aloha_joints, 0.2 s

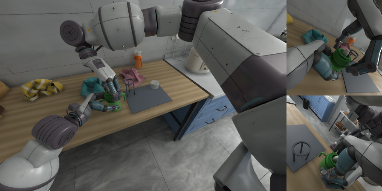R joints 142 31 -105 98 -47 105 52, 626 -94 116, -2 3 -100, -97 -23 2, 78, tips 22 9 153, 29 107 155, 6 107 154. L joints 65 34 -41 131 35 -55 88, 630 -89 50, 0 -88 -48, -100 0 0, 60, tips 22 -14 153, 30 -93 154, 6 -94 154. Torso joints 276. Base. Camera 249 -44 429, 61 -38 -69, -53 -85 0
[1.128, 0.586, -0.719, 2.286, 0.605, -0.960, 1.536, 0.50, 0.022, -0.014, 0.153, 0.030, -0.093, 0.154, 0.006, -0.094, 0.154, 2.481, 0.548, -1.828, 1.704, -0.817, 1.832, 0.899, 0.65, 0.022, 0.009, 0.153, 0.029, 0.107, 0.155, 0.006, 0.107, 0.154, 0.276, 0.000, 0.000, 0.000]

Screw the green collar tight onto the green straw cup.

[1.128, 0.585, -0.720, 2.284, 0.605, -0.960, 1.535, 0.38, 0.023, -0.057, 0.144, 0.029, -0.068, 0.148, 0.007, -0.079, 0.149, 2.583, 0.455, -1.941, 1.758, -0.946, 1.909, 0.478, 0.65, 0.022, 0.009, 0.153, 0.030, 0.108, 0.155, 0.006, 0.107, 0.154, 0.276, 0.000, 0.000, 0.000]
